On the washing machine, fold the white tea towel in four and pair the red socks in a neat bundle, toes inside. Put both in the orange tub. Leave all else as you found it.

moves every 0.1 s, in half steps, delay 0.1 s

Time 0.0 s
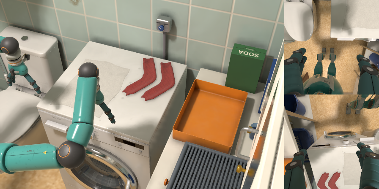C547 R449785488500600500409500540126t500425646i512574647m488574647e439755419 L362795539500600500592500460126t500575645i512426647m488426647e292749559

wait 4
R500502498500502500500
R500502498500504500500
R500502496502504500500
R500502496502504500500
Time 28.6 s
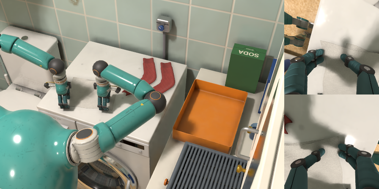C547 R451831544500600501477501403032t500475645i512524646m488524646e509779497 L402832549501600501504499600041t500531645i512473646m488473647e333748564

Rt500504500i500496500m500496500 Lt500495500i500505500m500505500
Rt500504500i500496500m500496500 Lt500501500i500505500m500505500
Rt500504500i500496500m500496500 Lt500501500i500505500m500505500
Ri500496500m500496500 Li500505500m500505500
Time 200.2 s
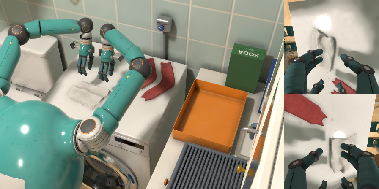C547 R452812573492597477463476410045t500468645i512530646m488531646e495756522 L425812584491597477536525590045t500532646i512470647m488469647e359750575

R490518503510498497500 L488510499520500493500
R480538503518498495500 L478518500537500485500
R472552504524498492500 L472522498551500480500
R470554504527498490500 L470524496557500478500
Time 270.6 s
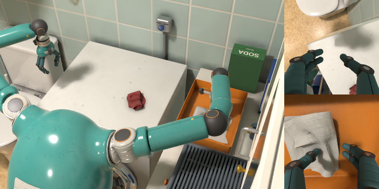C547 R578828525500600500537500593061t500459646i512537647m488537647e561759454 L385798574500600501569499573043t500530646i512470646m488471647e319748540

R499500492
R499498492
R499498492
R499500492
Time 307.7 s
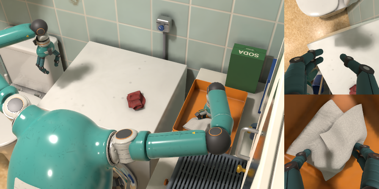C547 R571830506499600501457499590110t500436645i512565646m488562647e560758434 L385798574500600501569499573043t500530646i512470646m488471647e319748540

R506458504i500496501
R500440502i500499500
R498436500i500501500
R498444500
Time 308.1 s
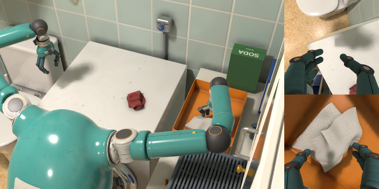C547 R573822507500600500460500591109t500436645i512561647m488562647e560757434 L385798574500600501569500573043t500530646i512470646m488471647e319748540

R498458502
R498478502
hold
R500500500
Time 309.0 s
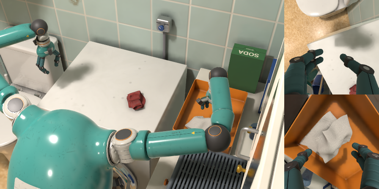C547 R569811510500600500460500592101t500441646i512559647m488559647e560756436 L385798574500600501569499573043t500530646i512470646m488471647e319748540

R421466542500498500500
R427474539500482500500t500498500i500499500m500501500
R438488532500462502500t500506501i500494500m500495500
R444494530500448502500t500501500i500499500m500499500
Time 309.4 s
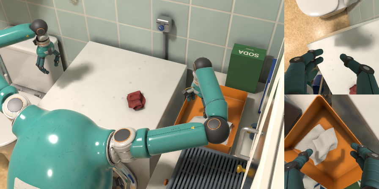C547 R553805518500600500447500585097t500442646i512556647m488557647e560755444 L385798574500600500569500573043t500530646i512470646m488471647e319748540

R442496530500438500500t500506500i500495500m500495500
R436498535500434500500t500498500i500502500m500501500
R430498537500434502500t500498500e494494551
R429498539500434502500
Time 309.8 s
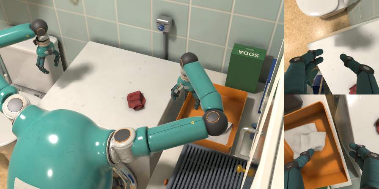C547 R540805525500600500414500551094t500444646i512555647m488555647e560754454 L385798574500600500569500573043t500530646i512470646m488471647e319748540

R431498539500434500500
R432500537500434500500
R432502537500438502500
R425506539500454502500
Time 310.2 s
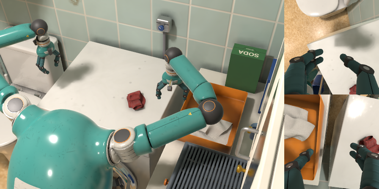C547 R526804532500600500401500510095t500443646i512556647m488556647e558754463 L385798574500600501569500573043t500530646i512470646m488471647e319748540

R415512544500472500500e473498572
R403518549502486500500
R399522551
R401526549
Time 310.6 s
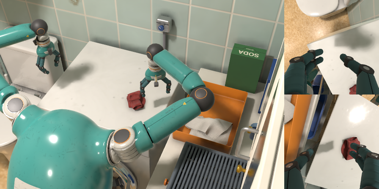C547 R507807542500600500400500491095t500443646i512556647m488556647e552755479 L385798574500600501569500573043t500530646i512470646m488471647e319748540

R409524545500500500500
R430518533
R452514523e470500536
R479508512
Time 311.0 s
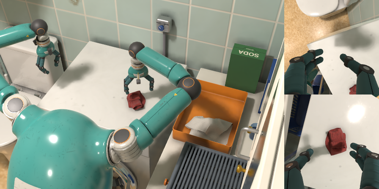C547 R490812550500600500400500491095t500443646i512556647m488556647e542758495 L385798574500600501569500573043t500530646i512470646m488471647e319748540

R494502502
hold
hold
R500520500500494500500t500504500i500496500m500497500
R498544498500488500500t500505500i500497500m500498500
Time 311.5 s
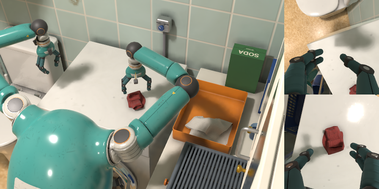C547 R488813551500600500400500491095t500443646i512556647m488556647e540757497 L385798574500600501569499573043t500530646i512470646m488471647e319748540

R496560498500484500500t500515500i500490501m500490501
R496560498500482500500t500501500i500498500m500499500
R498552498500486502500t500509500i500491500m500491500
R500538498t500494499i500503499m500502499
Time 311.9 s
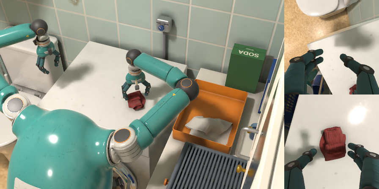C547 R487824551500600500402500481080t500453646i512549647m488550648e540763499 L385798574500600500569500573043t500530646i512470646m488471647e319748540

R500528500500498500500
R498524500
R498516500
Rt500499500
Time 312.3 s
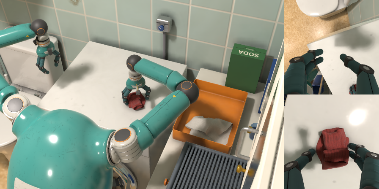C547 R487831551500600500403500478086t500448645i512551646m488551647e541767499 L385798574500600501569499573043t500530646i512470646m488471647e319748540

hold
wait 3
R500502500t500505500i500495500m500496500
Rt500506500i500494500m500495500
Ri500494500m500495500
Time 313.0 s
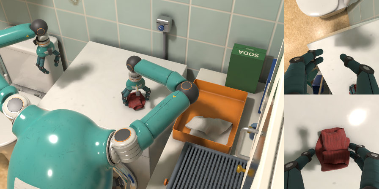C547 R487832551500600500403500478084t500449645i512550646m488551646e541767499 L385798574500600501569499573043t500530646i512470646m488471647e319748540

R502500500i500494500m500494500
Ri500494500m500494500
Rt500502500i500495500m500494500
Rt500503500i500495500m500495500
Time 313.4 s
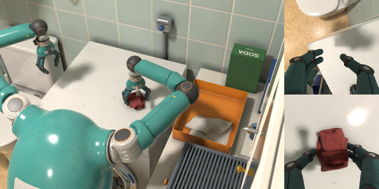C547 R487831551500600500403499478074t500452645i512543646m488545646e541768499 L385798574500600501569499573043t500530646i512470646m488471647e319748540

Rt500503500i500495500m500495500
Rt500504500i500495500m500495500
Rt500505500i500495500m500495500
Rt500505500i500495500m500495500
Rt500505500i500495500m500495500
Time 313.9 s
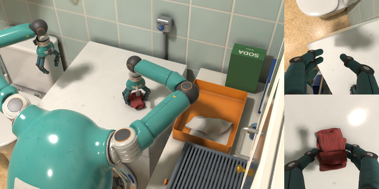C547 R487831551500600500403500478064t500457645i512537646m488539646e541767499 L385798574500600501569499573043t500530646i512470646m488471647e319748540

Rt500505500i500495500m500495500
Rt500505500i500495500m500495500
Rt500505500i500495500m500495500
Rt500505500i500495500m500495500
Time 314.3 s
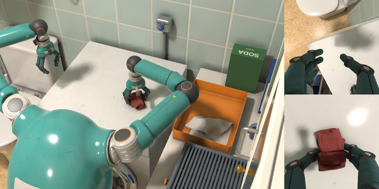C547 R487831551500600500403500478053t500463645i512532646m488534646e541767499 L385798574500600501569499573043t500530646i512470646m488471647e319748540

Rt500505500i500495500m500495500
Rt500505500i500495500m500495500
Rt500505500i500495500m500495500
R500502500t500505500i500495500m500495500
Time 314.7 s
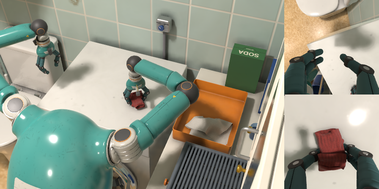C547 R487831551500600500403500478041t500469645i512526646m488529646e541767499 L385798574500600501569499573043t500530646i512470646m488471647e319748540

Rt500505500i500495500m500495500
Rt500505500i500495500m500496500
Rt500505500i500495500m500496500
Rt500505500i500495500m500495500
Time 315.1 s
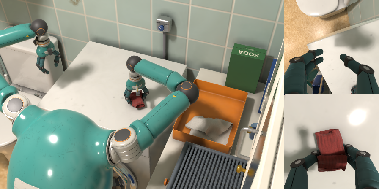C547 R487831551500600500403500478031t500474646i512522647m488524646e541767499 L385798574500600501569499573043t500530646i512470646m488471647e319748540

Rt500505500i500495500
Rt500505500i500495500m500495500
Rt500505500i500495500m500495500
Rt500506500i500495500m500495500
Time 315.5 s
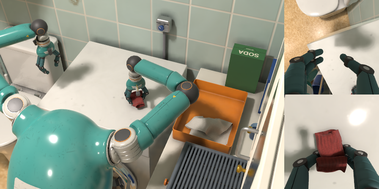C547 R487831551500600500403500478023t500478646i512517647m488520646e541767499 L385798574500600501569499573043t500530646i512470646m488471647e319748540

Rt500506500i500494500m500495500
Rt500506500i500494500m500495500
Rt500507499i500494499m500495500
Rt500507499i500493499m500495500
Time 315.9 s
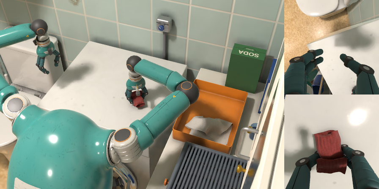C547 R487831551500600500403500478012t500483646i512511647m488514647e541767499 L385798574500600501569499573043t500530646i512470646m488471647e319748540

Rt500507499i500493499m500494500
Rt500502499m500494499
Ri500492499m500493499
Ri500497499m500492499
hold
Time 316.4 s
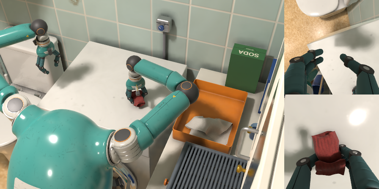C547 R487831551500600500403500478010t500482647i512508648m488510648e541767499 L385798574500600501569499573043t500530646i512470646m488471647e319748540

Rm500492499
Rm500492499
Rt500510497i500492497m500492497
Rt500522490i500483492m500484491
R504504500t500532483i500475487m500476486
R506486498t500534481i500474486m500474485e502484496
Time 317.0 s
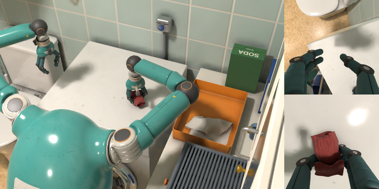C547 R487831551500600500403500478006t500483646i512506647m488506647e541767499 L385798574500600501569499573043t500530646i512470646m488471647e319748540

R508466495
R510448493
R511440491
R511440491
